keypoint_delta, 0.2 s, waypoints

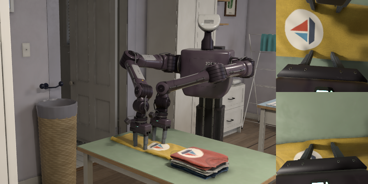R 20 634 1861, 0 100 0, -71 0 70, 60. L 118 636 1962, -9 99 -8, -71 0 70, 60. Base. Camera 1455, 0 19 98, 100 -1 0

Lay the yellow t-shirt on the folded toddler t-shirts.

R500504501500500499500500499 L500503500 B500500500
